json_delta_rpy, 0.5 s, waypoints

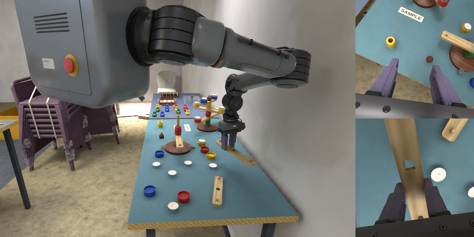R 477 -257 915, 0 0 -100, -84 54 0, 33. L 559 326 1052, 50 -40 -77, -63 -78 0, 54. Base. Camera -364 -499 1336, 81 49 -33, 52 -85 1

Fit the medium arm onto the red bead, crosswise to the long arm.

{"right": {"position": {"x": 9.4, "y": 150.0, "z": 108.6}, "rotation": {"roll": 0.0, "pitch": 0.4, "yaw": 33.3}, "grip": 0.18}, "left": {"position": {"x": 0.0, "y": -0.2, "z": -0.1}}, "base": {"forward": 0.0, "left": -0.1, "turn_left": 0.0}}
